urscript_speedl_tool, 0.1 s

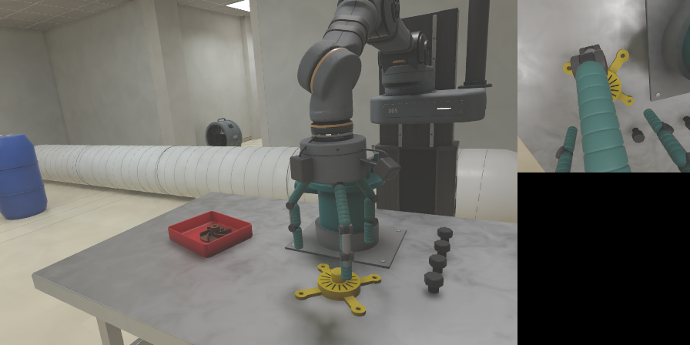R 107 281 525, 1 100 1, 4 -1 100, 128. Camera 1104, -2 23 97, 100 9 0

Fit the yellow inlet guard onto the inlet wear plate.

speedl(in_tool([0.000, 0.000, 0.000, 0.00, 0.00, 0.00]), a=5)
rq_move(1)
